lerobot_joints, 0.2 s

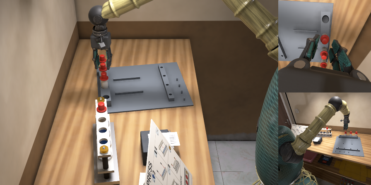R joints 129 13 23 73 -29 -64 95, 910 -191 178, -1 1 -100, 97 25 -1, 40. Torso joints 588. Base. Camera 200 1129 1088, 30 -75 -59, -93 -37 -2
{"j1.pos": 129.2, "j2.pos": 13.1, "j3.pos": 23.4, "j4.pos": 72.6, "j5.pos": -28.6, "j6.pos": -64.3, "j7.pos": 95.0, "grip.pos": 36, "t1.pos": 588.3, "forward.pos": 0.0, "left.pos": 0.0, "turn_left.pos": 0.0}

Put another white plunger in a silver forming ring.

{"j1.pos": 128.8, "j2.pos": 13.0, "j3.pos": 23.1, "j4.pos": 72.7, "j5.pos": -28.7, "j6.pos": -63.5, "j7.pos": 95.0, "grip.pos": 36, "t1.pos": 588.4, "forward.pos": 0.0, "left.pos": 0.0, "turn_left.pos": 0.0}
